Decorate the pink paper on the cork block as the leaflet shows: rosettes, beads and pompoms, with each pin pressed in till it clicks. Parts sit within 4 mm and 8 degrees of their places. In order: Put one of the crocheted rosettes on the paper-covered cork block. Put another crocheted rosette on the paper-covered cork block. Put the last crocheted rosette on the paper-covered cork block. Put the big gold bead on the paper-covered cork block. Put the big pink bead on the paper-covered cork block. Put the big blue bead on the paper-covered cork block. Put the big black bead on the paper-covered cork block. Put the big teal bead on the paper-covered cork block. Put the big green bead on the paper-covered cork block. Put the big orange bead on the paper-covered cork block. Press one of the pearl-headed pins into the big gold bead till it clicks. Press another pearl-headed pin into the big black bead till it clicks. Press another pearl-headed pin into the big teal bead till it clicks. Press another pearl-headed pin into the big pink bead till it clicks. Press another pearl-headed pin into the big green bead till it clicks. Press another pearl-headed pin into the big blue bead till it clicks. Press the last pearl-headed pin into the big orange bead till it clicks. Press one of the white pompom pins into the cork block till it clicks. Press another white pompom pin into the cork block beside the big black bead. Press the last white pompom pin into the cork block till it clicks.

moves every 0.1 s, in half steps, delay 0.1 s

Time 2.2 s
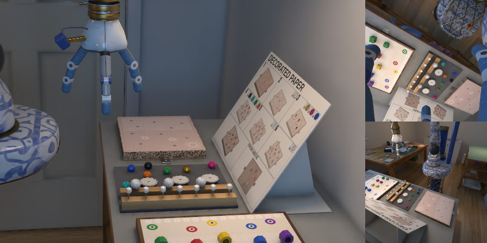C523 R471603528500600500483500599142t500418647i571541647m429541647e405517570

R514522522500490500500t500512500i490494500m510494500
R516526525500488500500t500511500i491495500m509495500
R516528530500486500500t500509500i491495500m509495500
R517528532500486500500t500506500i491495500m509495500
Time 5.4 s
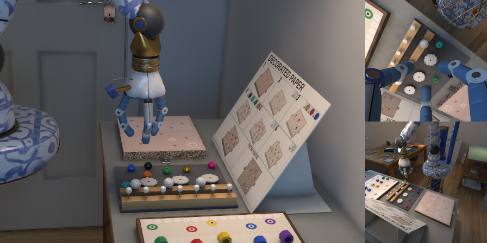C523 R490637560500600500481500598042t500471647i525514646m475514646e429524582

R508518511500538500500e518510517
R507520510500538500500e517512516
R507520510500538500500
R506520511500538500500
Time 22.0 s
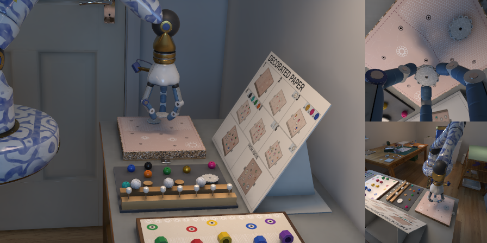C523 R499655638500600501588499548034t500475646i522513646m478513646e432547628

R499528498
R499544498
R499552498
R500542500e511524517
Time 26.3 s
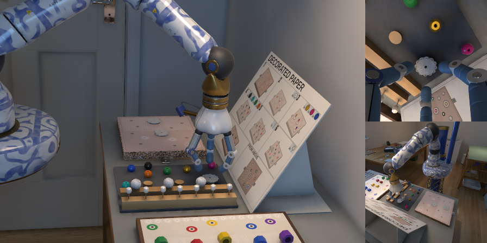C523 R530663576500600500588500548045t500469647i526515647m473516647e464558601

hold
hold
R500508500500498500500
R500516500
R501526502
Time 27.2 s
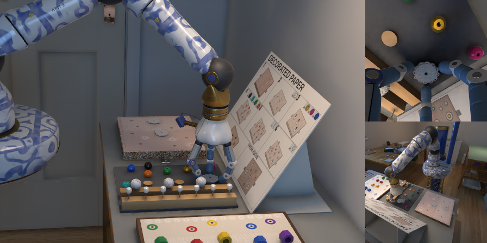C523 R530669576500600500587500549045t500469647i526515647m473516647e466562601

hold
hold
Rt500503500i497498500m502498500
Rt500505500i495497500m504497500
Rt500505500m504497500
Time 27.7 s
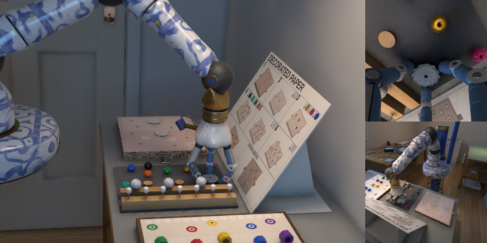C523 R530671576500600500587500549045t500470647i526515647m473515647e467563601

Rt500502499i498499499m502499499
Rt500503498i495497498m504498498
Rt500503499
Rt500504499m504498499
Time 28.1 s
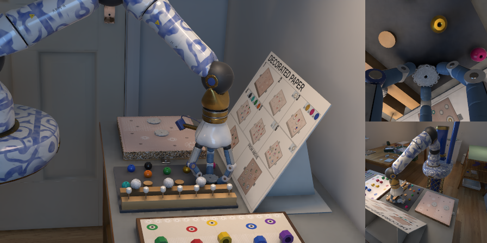C523 R530671576500600500587500549037t500473646i523513647m477513646e467563601

hold
R500498500
R500486500
R496472502
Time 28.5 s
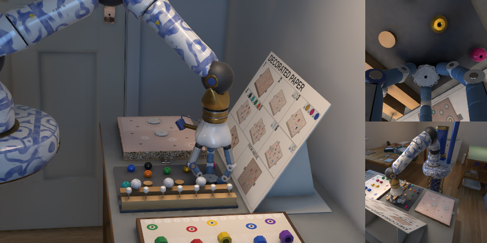C523 R530671576500600500587500549036t500474646i522513646m477513646e467563601

R486450512500498500500e475468513
R475436525500496500500e462456523
R456440544500492500500
R437456561499490503500
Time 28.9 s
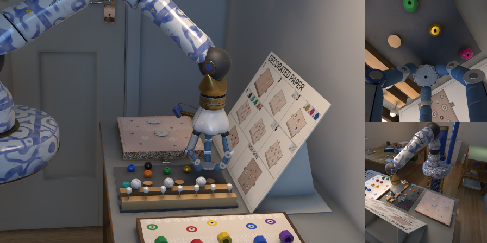C523 R528661579501600500587499550035t500474646i522513646m477513646e462556603

R428474573499488503500
R423488577500486500500
R423496577500486500500
R423500576499488503500e438470533
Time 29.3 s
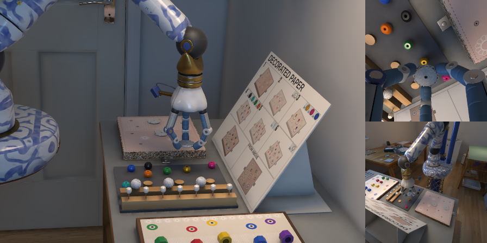C523 R513655593501600500582499557035t500475646i522513646m477513646e448545610

R423500576499488503500e440476532
R424500575501488502500
R427500571501488502500
R437500564501488502500
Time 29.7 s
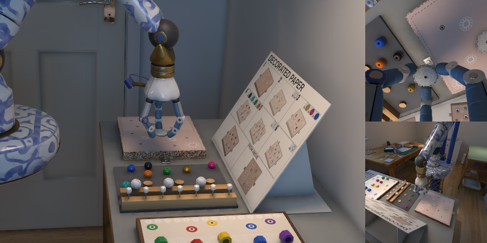C523 R497655609501600500576500565035t500475646i522512646m477513646e435538615

R453500548
R472500529500496500500
R487500514
hold
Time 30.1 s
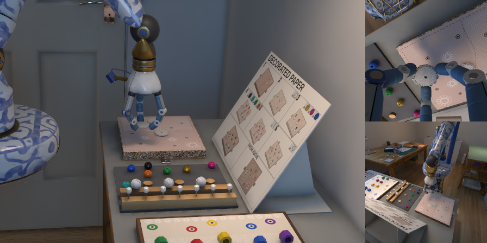C523 R486655619501600500573500569035t500475646i522512646m477513646e427535617

hold
hold
R500514500
R500530500
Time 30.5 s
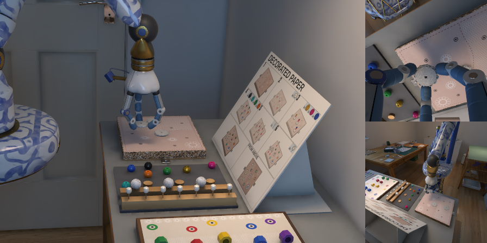C523 R486655620501600500572500569034t500475646i522512646m477513646e427535617

R500544500
R500550500e526528518
R500542500
R500526500i497499499m503498499
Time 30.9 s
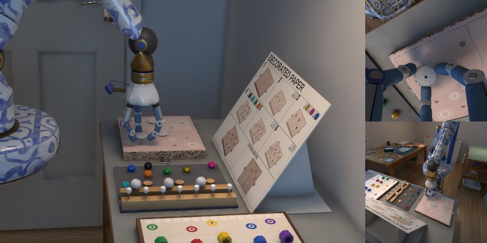C523 R486665620500600500572500569034t500475646i522512646m477513646e431539620

R499510498t500501500i499500500m501499500
Rt500499500i501500500m499500500
R500500500t500498500i501501500m499501500
Rt500498500i502501500m498501500
Rt500497500i503501500m498502500
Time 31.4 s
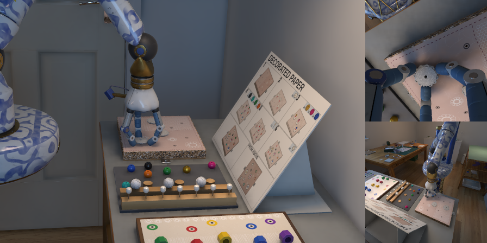C523 R486667620501600500572500569036t500474646i522513646m476513646e433541621

Rt500495500i505503500m496503500
Rt500495500i505503500
hold
hold
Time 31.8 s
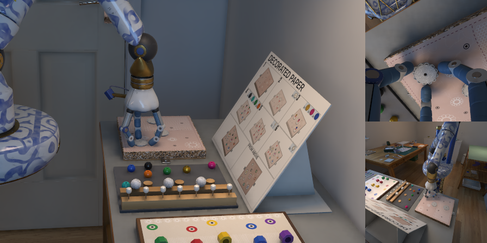C523 R486667620501600500572500569045t500469646i526515646m473516646e433541621

hold
Rt500499500m499500500
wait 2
R500488500
R503476496t500502500i498499500m502499500
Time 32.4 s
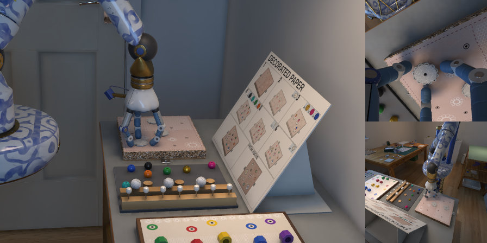C523 R486667620501600500572500569050t500467646i528516646m471516646e433541621

R513468486t500508500i493496500m507496500
R527468474t500504500i498499500m502499500
R546474455t500503500i495498499m504498499
R563484439t500501500i498499500m501499500
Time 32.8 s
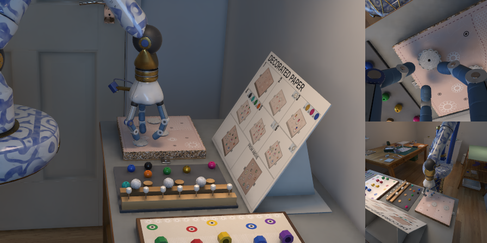C523 R490660616501600500572499569040t500472646i525514646m475514646e432539618

R571492430t500504500i496498500m504498500
R573496429500498500500e555524480
R571502430t500504500i496498500m504498500
R569506434t500501500i499499500m501500500
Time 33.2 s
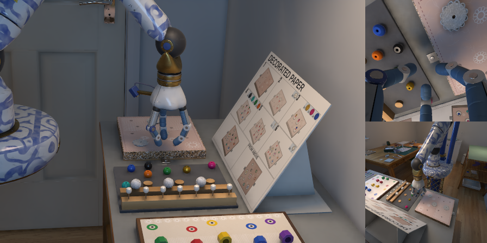C523 R505659602500600500572500570033t500475646i521512646m478512646e442542613

R564514438t500503499i496498499m504498499
R555522446t500500501i500499500m501500500
R536524465t500503500i496498499m504498499
R517522482t500500501i500500501m500500501
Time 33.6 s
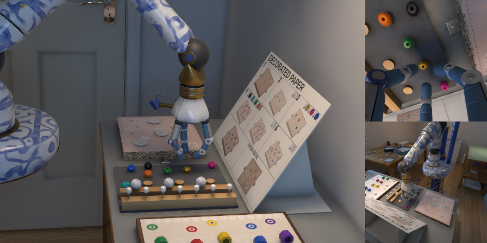C523 R517662589500600500572500570028t500477646i519511646m481511646e454549607

R504512495t500503499i497498499m503498499
Rt500499500i501501501m499500501
hold
R500500500
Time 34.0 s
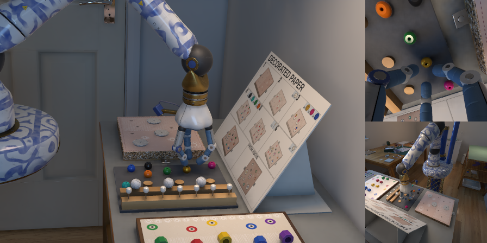C523 R519665588500600500572500570025t500479646i517510646m482510646e457551606

R498502501
R495506503i501500500
R491512505
R490524503
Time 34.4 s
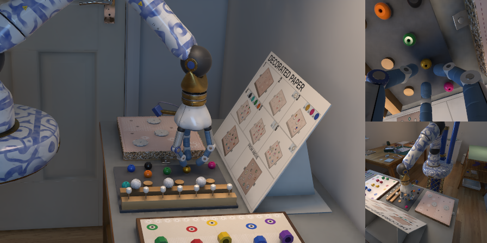C523 R518666589500600500572500570028t500478646i519511647m481511647e457551606

R494532501
R498528501
R500518500
R500510500
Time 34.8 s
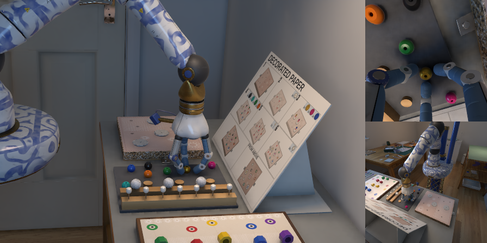C523 R517671589500600500572500570028t500478646i519511647m481511647e458554607

hold
hold
Rt500504500i496498500m504498500
hold
Rt500505500
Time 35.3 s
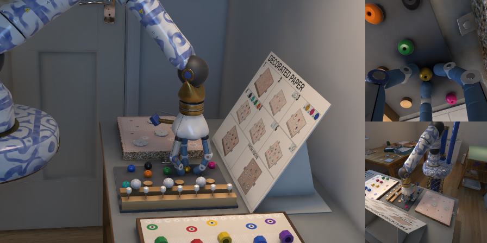C523 R517672589501600500572499570028t500478646i519511646m481510647e459554607

Rt500505500i495498500m505497500
Rt500505500i494498499m506498499
Rt500505500m506498499
Rt500505500i494497499m506497499
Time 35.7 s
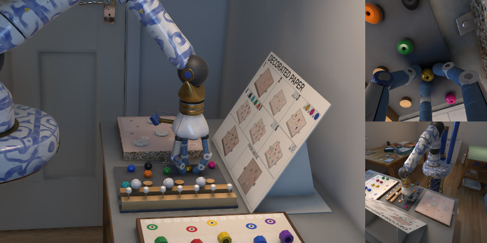C523 R517671589501600500572499570020t500484647i518510647m484509647e459554606

Rt500501500i497499499m502499499
Rt500503498i493496497m506496497
Rt500506496i490494495m509494495
Rm509495495
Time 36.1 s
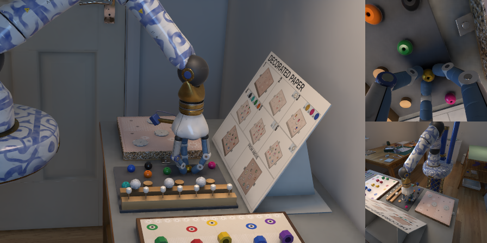C523 R517671589501600500572499570017t500486647i518510647m486508647e459554606

Ri490495496
hold
Rm508495496
R499498498
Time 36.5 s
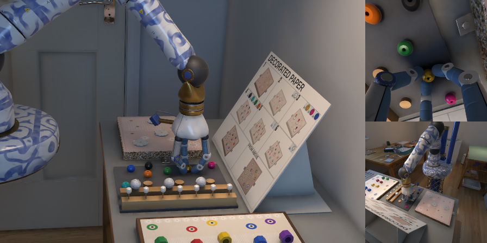C523 R517672589501600500572499570016t500487646i517509646m487508646e459554606

R499486498e493496508
R496464509e480484513
R491442525
R482438551
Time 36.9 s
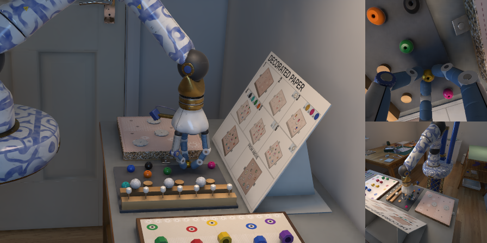C523 R516667591501600500572499570015t500487646i516509647m486507646e457552608

R475452577
R470472596
R468488601
R467496604e460502549
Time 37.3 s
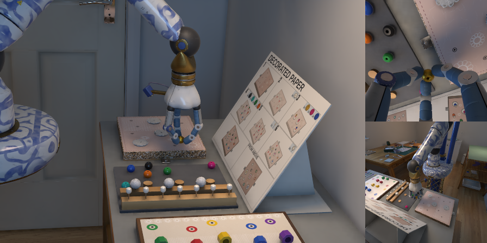C523 R511658607501600500572500570015t500487646i516509647m486507646e447546614

R466498602e460506549
R465500605
R466500602
R468500601
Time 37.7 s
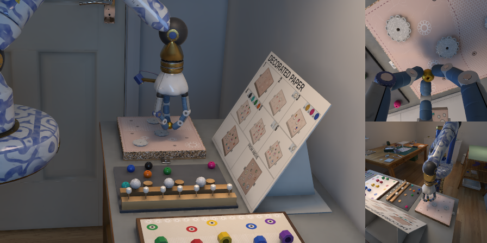C523 R503658629501600500572500570015t500487646i516509647m486507646e438547623

R466500602
R468500601e469518539
R470500593e471522538
R477500576
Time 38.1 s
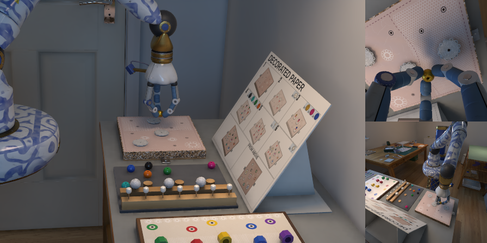C523 R496658651500600500572500570015t500487646i516509647m486507646e431549631

R484500550
R492498527
hold
R498500501
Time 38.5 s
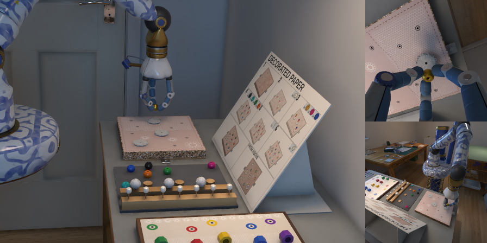C523 R493657660500600500572500570015t500487646i516509647m486507646e428552636

Ri491494496m509497496
hold
R499504498
R498512496
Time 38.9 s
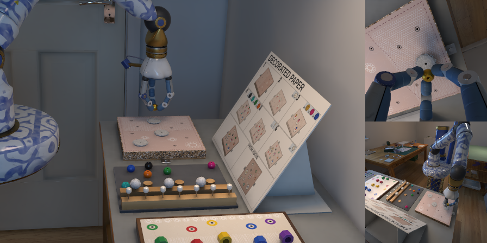C523 R493658660500600500572500570015t500487646i517508647m487508646e428552636

R497522495
R498528496
R499526498
R500520500
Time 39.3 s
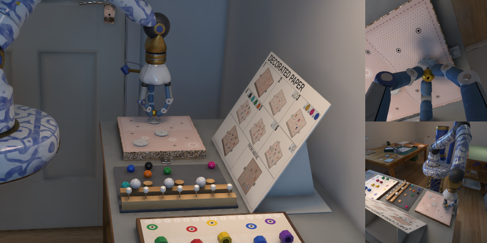C523 R493663660500600500572500570015t500487646i517508647m487508646e429554636

R500514500t500503499i495498498m504498498
Rt500501500i499500500m501500500
Rt500499500i501500500m499501500
Rt500498500i501501500m499501500
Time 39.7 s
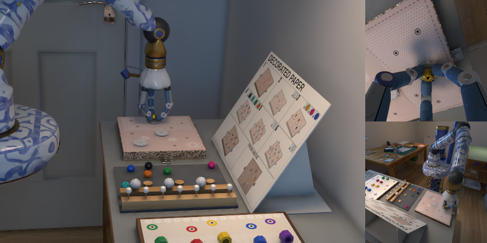C523 R493665660500600500572500570017t500486646i517509647m486508647e430555637

Rt500497500i502501500m498501500
Rt500497500i502501500m498501500
Rt500496500m497501500
Ri499500499
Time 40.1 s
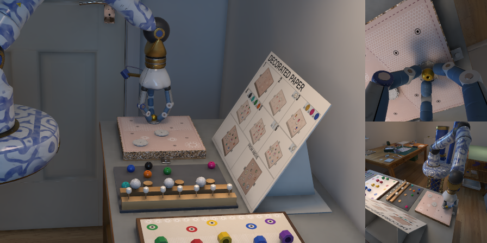C523 R493665660500600500572500570022t500483646i519510647m484510647e430555637

Rt500497500
hold
Ri499501500
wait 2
R500488500t500499500i501501500m499501500
R500474500i501500500
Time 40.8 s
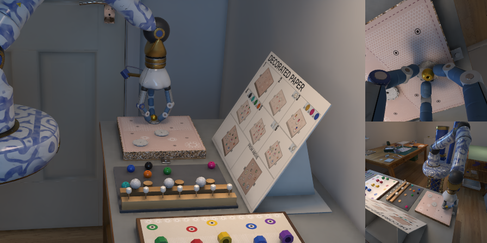C523 R493665660500600500572500570025t500479646i518511647m482510647e430555637

R501462497t500499500
R505460493
R517468473m499500500
R530480450e516490483
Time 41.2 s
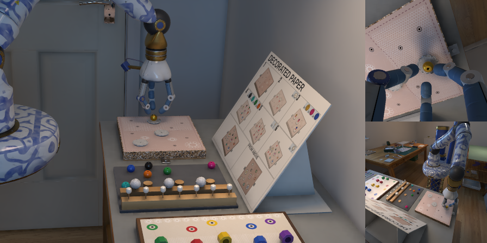C523 R493658659500600500572499570027t500478646i519511647m482511647e428551635

R544490429e529494478
R550498416e539498472
R556502411e547502468
R556504411e549506469
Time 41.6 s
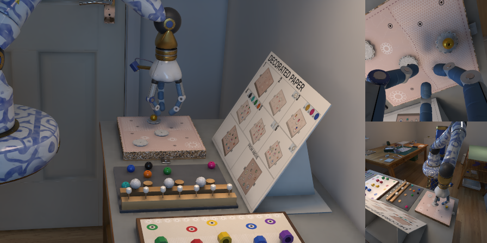C523 R502656645500600500572500570027t500478646i519511647m481511647e434550630

R556504409e548506467
R556506409e550510466
R556506411e551514464
R556506411500498500500e550518462
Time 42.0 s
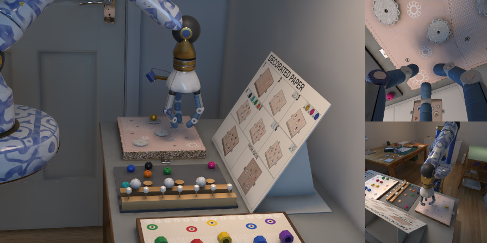C523 R514657626500600500572500570027t500478646i519511647m481511647e444551623

R554508410
R554510414
R551516421
R544520429
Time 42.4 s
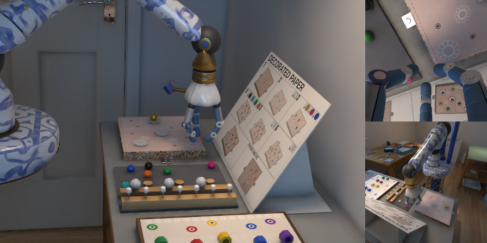C523 R526658608500600500571500570027t500478646i519511647m481511647e455555614

R529524453
R515522476
R505514493
hold
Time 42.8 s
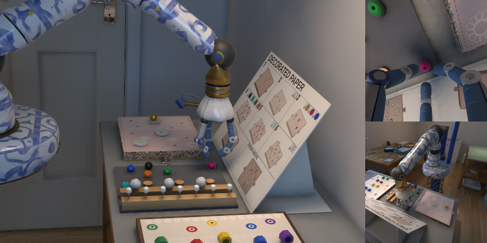C523 R532663597499600500571500570027t500478646i519511647m481511647e462560608

hold
hold
R500506500
R499514498
R499524498
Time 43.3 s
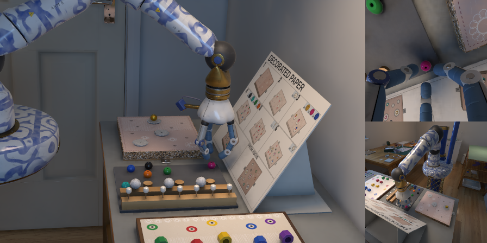C523 R532664597500600500571500570027t500478646i519511647m481511647e462561608

R500530500
R501526502
R498518501
R497510499
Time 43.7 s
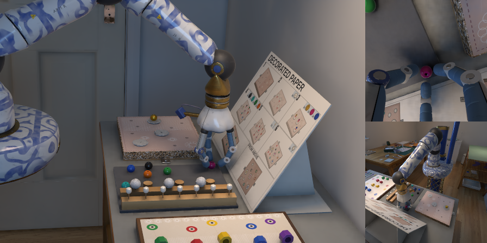C523 R532670597500600500571500570027t500478646i519511647m481511647e464564608

R500504500
hold
hold
Rt500502500i497499500m503499500
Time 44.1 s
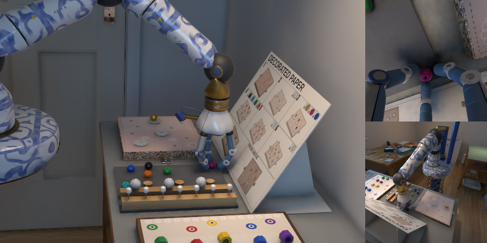C523 R532671597500600500571500570027t500478646i519511647m481511647e464564608

Rt500505500i496498500m505498500
Ri496498500
Rt500505500i495497500m505497500
Rt500505500i495497500m505497500
Rt500502500i498499500m502498500
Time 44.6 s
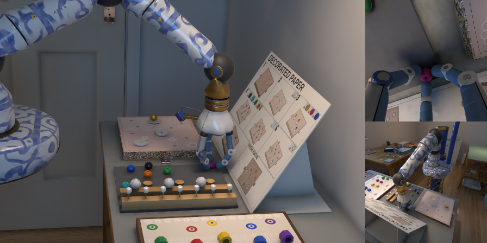C523 R532671597500600500571500570018t500483646i515509647m485509647e464564608

Rt500503498i496497497m504497497
Rt500506497i492495495m509495495
Rt500506497i491495495m509495495
Ri492496496
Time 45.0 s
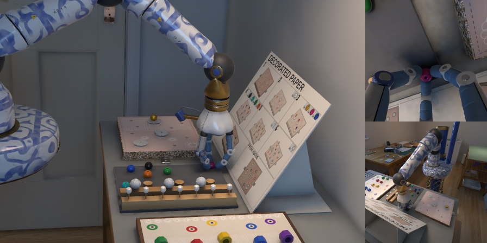C523 R532671597500600500571500570015t500484646i514508646m486508647e464564608

Rm508496496
hold
R500498500
R500486500
R496472502e489486508
R486454517
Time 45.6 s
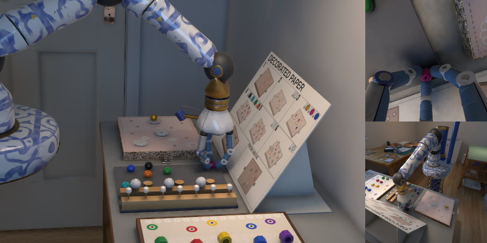C523 R532670597500600500571500570015t500484646i514508646m487508647e464564608

R471442536
R453448557
R439466573
R433484583
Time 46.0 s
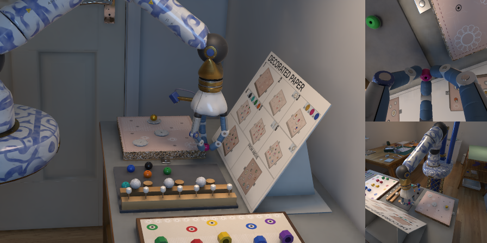C523 R527660604501600501571499570015t500484646i514508646m487508647e456556612

R432494584e442478545
R433498586
R433498586
R436500580
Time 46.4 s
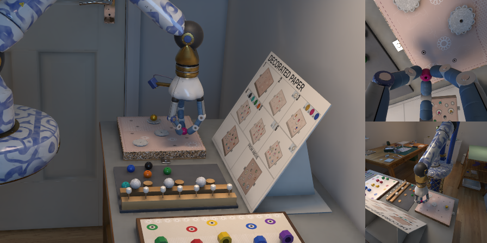C523 R512657622501600500571499570015t500484646i514508646m487508647e444550621

R443500571
R458500552
R475500534
R488500516
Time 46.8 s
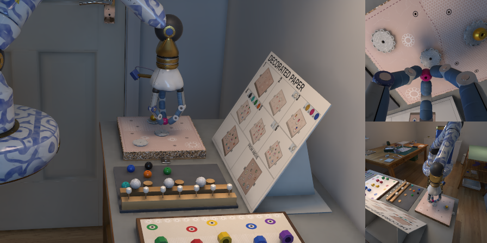C523 R500657636500600500571500570015t500484646i514508646m487508647e435547626

hold
hold
hold
R500508500
